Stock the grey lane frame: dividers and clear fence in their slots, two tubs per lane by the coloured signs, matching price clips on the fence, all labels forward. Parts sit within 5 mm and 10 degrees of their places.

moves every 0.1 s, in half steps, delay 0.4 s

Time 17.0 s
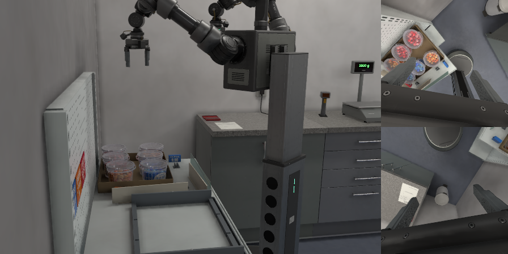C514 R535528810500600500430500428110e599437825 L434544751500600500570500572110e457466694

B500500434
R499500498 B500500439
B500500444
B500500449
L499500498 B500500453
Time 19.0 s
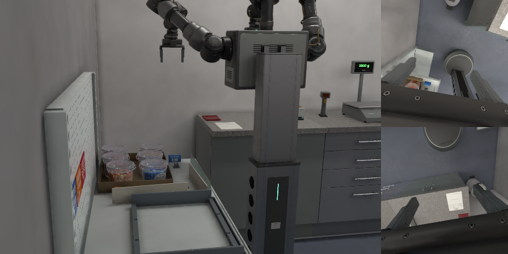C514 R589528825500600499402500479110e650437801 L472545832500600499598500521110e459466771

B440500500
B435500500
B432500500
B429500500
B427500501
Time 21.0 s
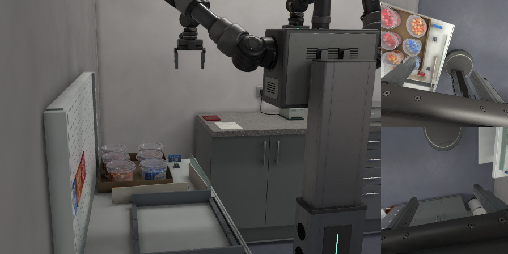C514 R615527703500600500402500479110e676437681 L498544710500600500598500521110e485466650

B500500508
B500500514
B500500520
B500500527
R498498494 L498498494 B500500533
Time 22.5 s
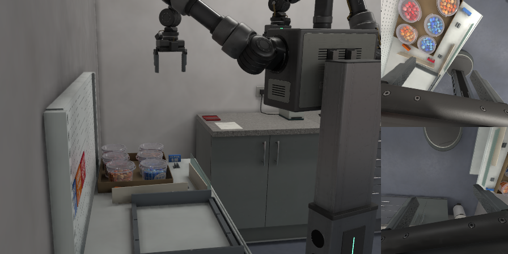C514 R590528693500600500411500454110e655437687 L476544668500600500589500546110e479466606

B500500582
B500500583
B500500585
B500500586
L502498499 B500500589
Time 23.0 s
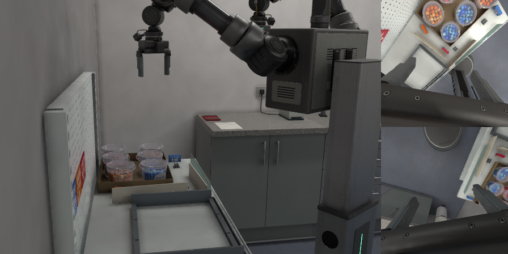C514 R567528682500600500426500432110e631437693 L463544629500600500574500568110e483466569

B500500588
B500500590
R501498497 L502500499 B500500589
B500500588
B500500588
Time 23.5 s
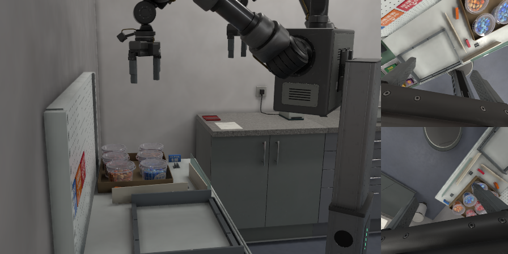C514 R545528662500600500451500413110e602437693 L462544579500600500550500587110e499466529

B500500587
B500500584
B500500582
B500500578
B500500576
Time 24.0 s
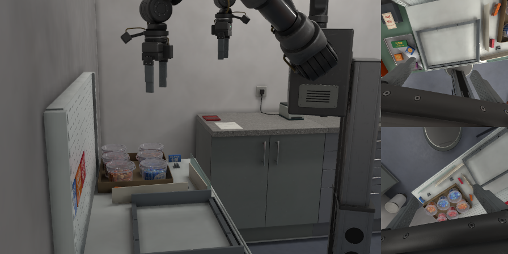C514 R529528634500600500481500402110e574437682 L477544530500600500519500598110e528466494

B500500572
R501500502 B500500567
B500500564
L499498503 B500500559
B500500554
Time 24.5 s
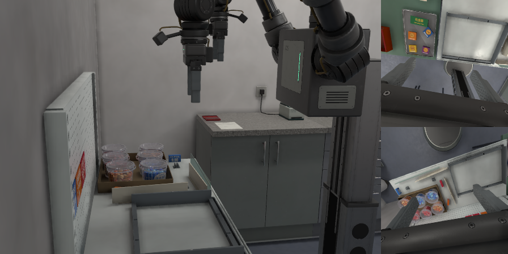C514 R523528607500600500510500401110e552437665 L504544492500600500490500599110e562466472

L499500503 B500500548
R500500504 B500500544
B500500539
B500500532
B500500526
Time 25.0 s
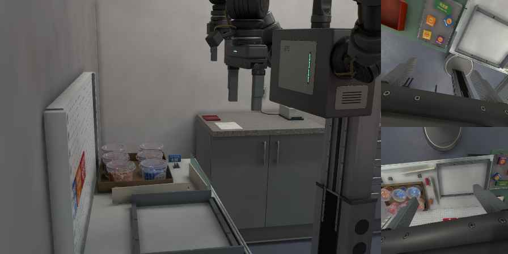C514 R524528585500600500532500405110e539437649 L531544469500600500468500595110e593466463

B500500520
B500500514
R499500503 L497500503 B500500508
hold
hold
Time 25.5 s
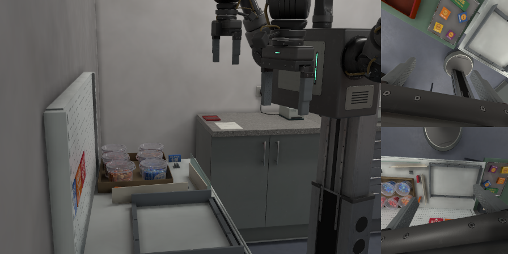C514 R527528573500600500545500411110e533437638 L549544458500600500455500590110e611466460

hold
hold
hold
R497514510500506500460
R491530521500514500460
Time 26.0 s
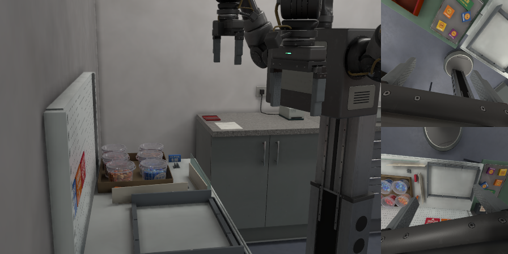C514 R528528570500600500547500412110e532437635 L553544457500600500453500588110e615466460

R483550536500524500460e446526516
R479564546500532500460e435534520
R475574554500536500460
R474578557500538500460
R478576555500538500460
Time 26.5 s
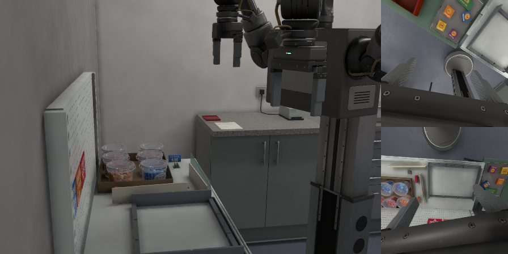C514 R527530572500600500543500410107e530438636 L553544456500600500453500588110e615466460

R480578556500538500463
R480578556500538500500
R480578556500540500500e441556520
R478578555500538500500e441560520
R480578554500538500500e439570525
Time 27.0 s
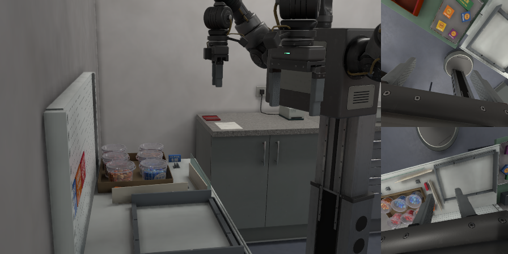C514 R521549585500600500512500401035e515447642 L553544457500600500453500588110e615466460

R481578558501538502500e438578529
R483578558501538502500e439588536
R483578558500538500500e444592540
R485578557500540500500e451598546
R487578558500538500500e460598549
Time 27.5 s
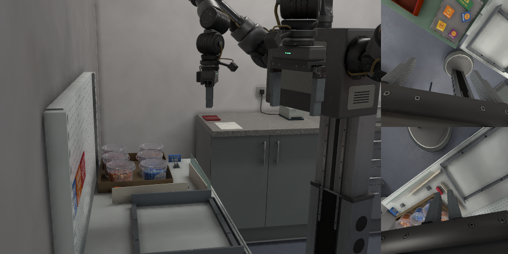C514 R515570600501600500477500403013e499462647 L553544457500600500453500588110e615466460

R487580558500538500500e470594552
R489578557501538502500e476598556
R490578559501540502500e485608568
R492578558500538500500e495604574
R492580558500538500500e506594573
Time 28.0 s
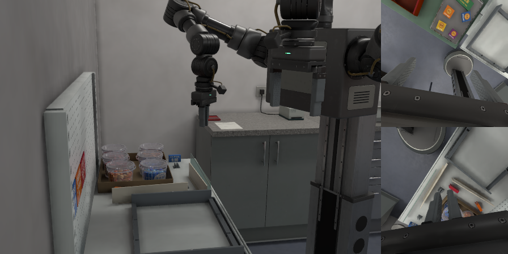C514 R511590615501600500446500416013e486486658 L553544457500600500453500588110e615466460

R493580556500538500500e514590572
R493582551500538500500e519582568
R494578541501536502500e518572553
R497578531501536502500e518570542
R498566518500530500500e515556524
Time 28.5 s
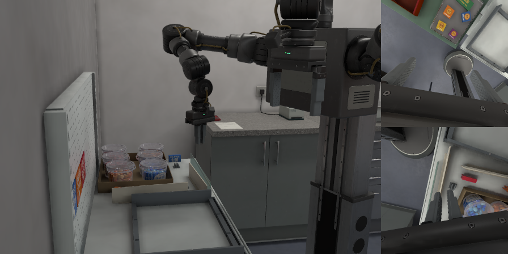C514 R509611629501600500420500440013e483512676 L553544457500600500453500588110e615466460

R498556511500524500500
R499538503499516503500
R501526502499510503500
R500514500
R500504500500502500500
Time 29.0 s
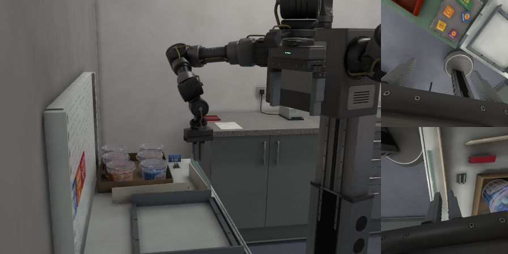C514 R507632640501600501405501468013e487531688 L553544457500600500453500588110e615466460

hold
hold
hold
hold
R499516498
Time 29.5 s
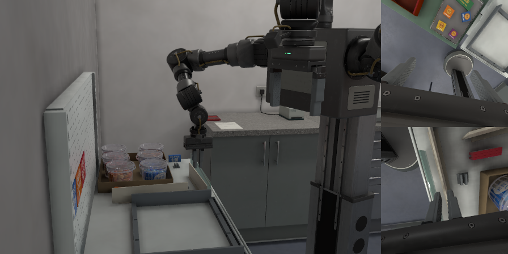C514 R507638640500600500403500477013e488536689 L553544457500600500453500588110e615466460

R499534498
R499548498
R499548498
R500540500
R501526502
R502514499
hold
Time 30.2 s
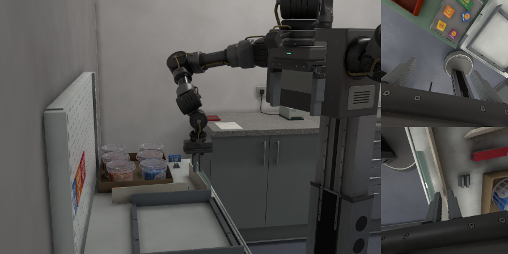C514 R507644640500600500403500477013e488540688 L553544457500600500453500588110e615466460

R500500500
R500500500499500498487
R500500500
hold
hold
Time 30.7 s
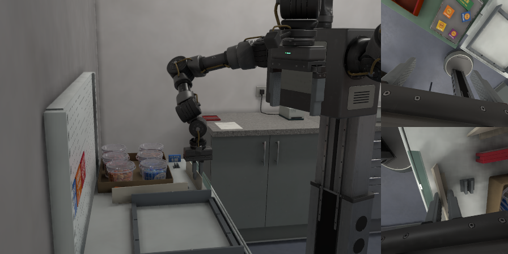C514 R507650640500600500403500477013e489544687 L553544457500600500453500588110e615466460

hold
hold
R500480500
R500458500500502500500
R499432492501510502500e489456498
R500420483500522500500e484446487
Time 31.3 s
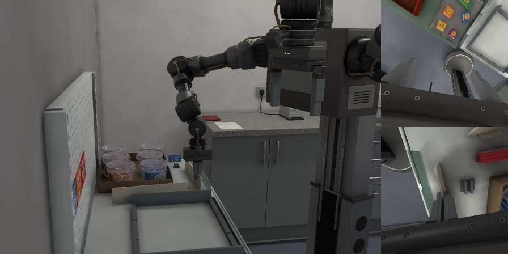C514 R507650640501600500403501477003e489544687 L553544457500600500453500588110e615466460

R497422463502530499500e476452464
R494434444502536499500e473462439
R490448427502538499500
R490460414500538500500
R489470406501538502500
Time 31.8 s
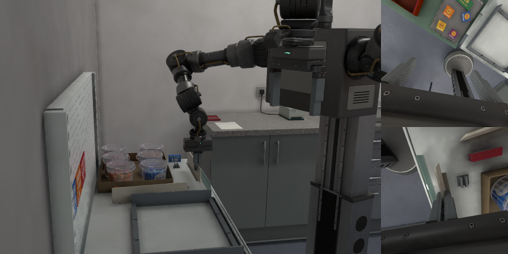C514 R507638638500600499401500484003e487536687 L553544457500600500453500588110e615466460

R489476402501538502500
R488480393500536500500
R489484389500536500500
R489490391500536500500e499492394
R489494389500536500500e504492396
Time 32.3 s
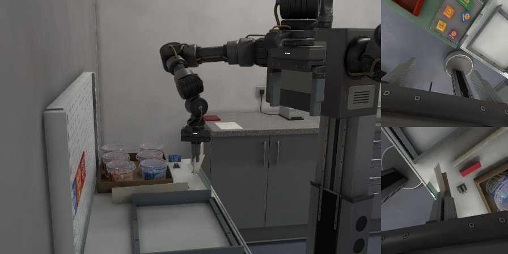C514 R505625619500600500402500518003e480528668 L553544457500600500453500588110e615466460

R488496387500536500500
R489498389501534502500
R487500390499536503500
R489504389498536501500
R489508389500536500500
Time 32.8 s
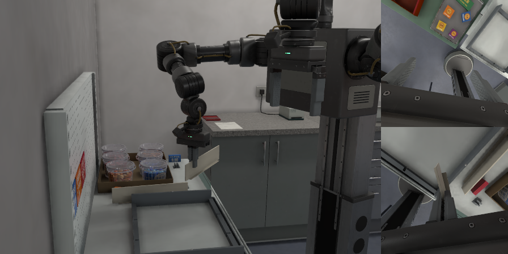C514 R502622591501600500413500549003e479526640 L553544457500600500453500588110e615466460

R489512391500536500500
R489514395498538501500
R488520400498538501500
R489528408501536502500
R490534414501536502500
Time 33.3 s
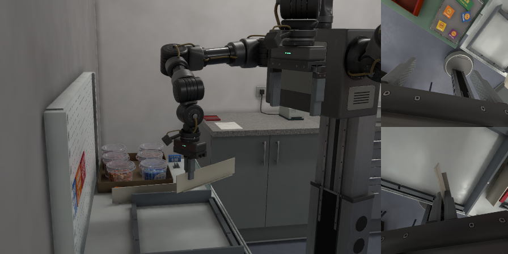C514 R499623562500600500433500574003e485529615 L553544457500600500453500588110e615466460

R491544429501536502500
R492552445498534501500
R496558465498528501500
R494556483501520502500
R496544495
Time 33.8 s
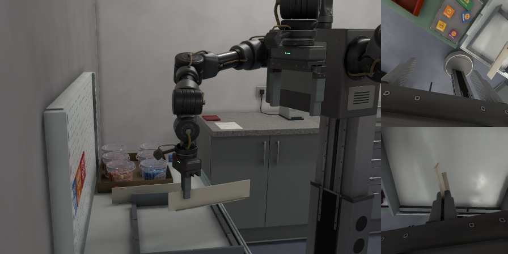C514 R496629536500600500462500592003e499536592 L553544457500600500453500588110e615466460

R498530501498502501500
hold
R499504503
hold
hold
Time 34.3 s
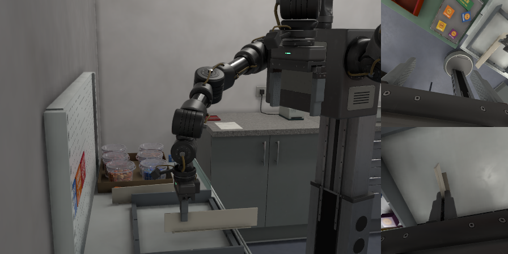C514 R495642527500600500483500599003e515547579 L553544457500600500453500588110e615466460

R503502501502500499500
R503506501
R502510499
R500512500
R501518502501500497500
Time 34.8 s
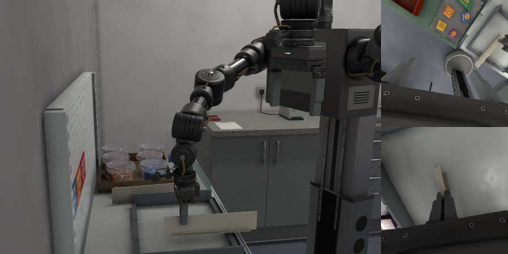C514 R495644528499600499483501599003e514548580 L553544457500600500453500588110e615466460

R499520503
R497522499
R497522497
R496520495
hold
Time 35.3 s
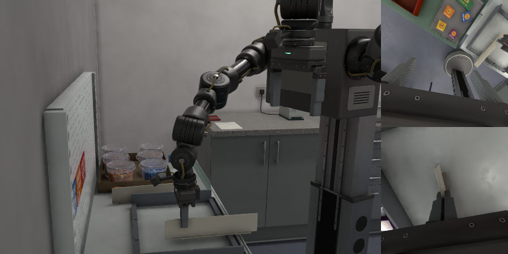C514 R495647528502600500483500599003e519551577 L553544457500600500453500588110e615466460

hold
R493504494
R493488494
R492480495
R496480500
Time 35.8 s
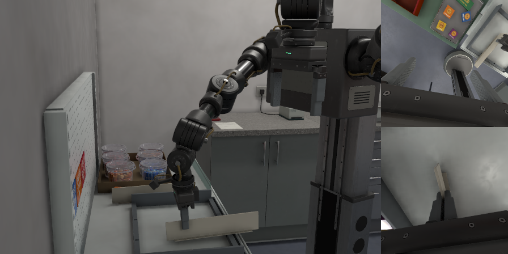C514 R496648529506600501484500599003e524553575 L553544457500600500453500588110e615466460

R500486500
R501492502
hold
hold
hold
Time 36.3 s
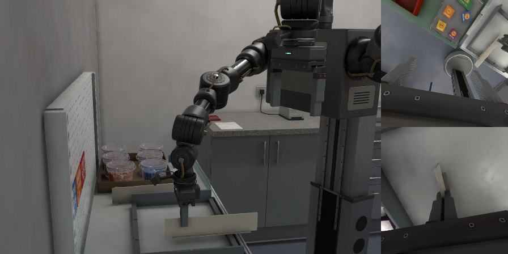C514 R495645528500600501483499599003e518549578 L553544457500600500453500588110e615466460

hold
R501504502
R501506502
R503508501
R502510499
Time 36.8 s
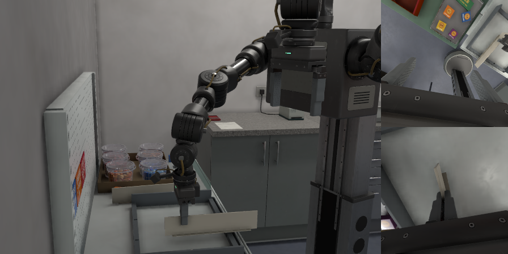C514 R495644528500600501483499599003e517549578 L553544457500600500453500588110e615466460

R500512500
R498512501
R500508500
hold
hold
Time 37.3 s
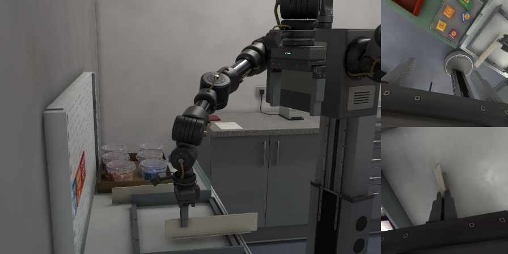C514 R495646528501600501483499599003e519550577 L553544457500600500453500588110e615466460

R497512499
R497518499
R497520497e512508498
R496520495e503504501
Re503506501
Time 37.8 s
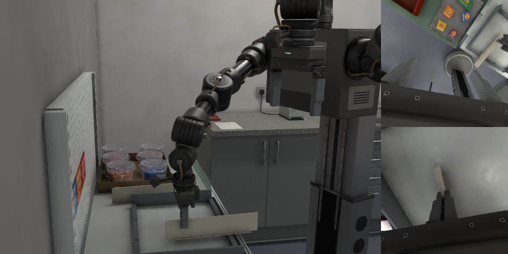C514 R495647528502600501483500599003e520551576 L553544457500600500453500588110e615466460

hold
hold
R494502496
R493484498
R480472510498500511500
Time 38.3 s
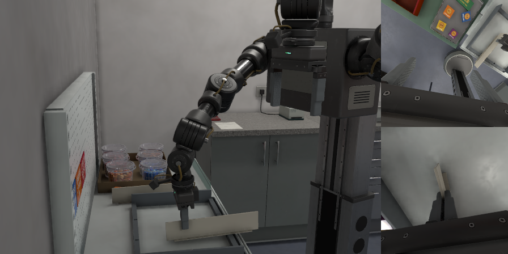C514 R496648529505600501484500599003e522552575 L553544457500600500453500588110e615466460

R466466530500500506500
R449474553499500503500
R438488568
R430498577498500501500
R430500577501498502500
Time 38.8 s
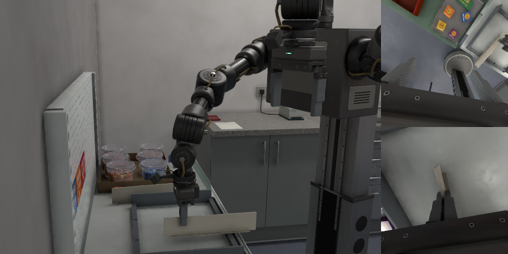C514 R493644530499600500483500599003e515548579 L553544456500600500453500588110e615466460

R435500571
R443500559499500503500
R454506549
R467512538501500502500
R480518522501500502500
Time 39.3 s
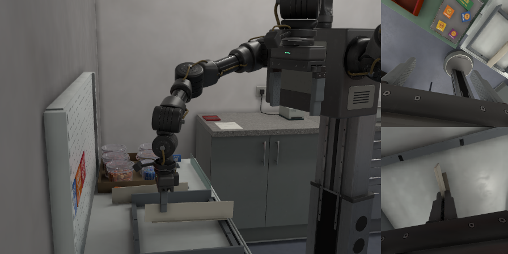C514 R477642547497600500482500598003e498544597 L553544457500600500453500588110e615466460

R492518507
R498512501
hold
hold
R500500500500500500500
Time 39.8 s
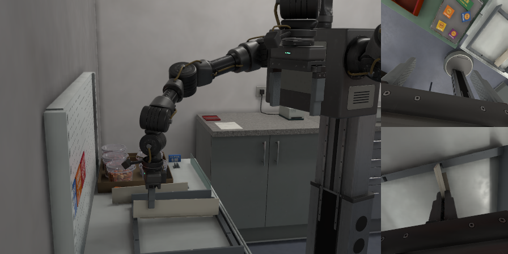C514 R467645557495600500482500598003e492544605 L553544457500600500453500588110e615466460

hold
R503500501
R506496504
R508496505500502500500
R506502504499502498500
